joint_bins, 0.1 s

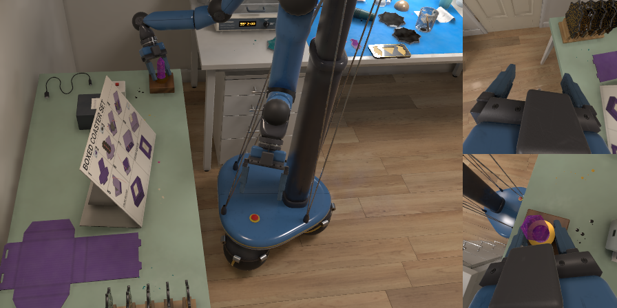R joints 7 25 57 35 -108 -124, 493 -141 56, -35 59 -73, 86 51 0, 54. L joints 75 -7 133 0 -84 0, 188 623 240, 17 65 -74, 96 -26 0, 94. Torso joints 750. Base. Camera 391 1484 1288, -9 -69 -72, -100 6 6

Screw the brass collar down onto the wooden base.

132 118 143 135 135 147 120 128 128 128 128 128 128 255 128 128 128 128
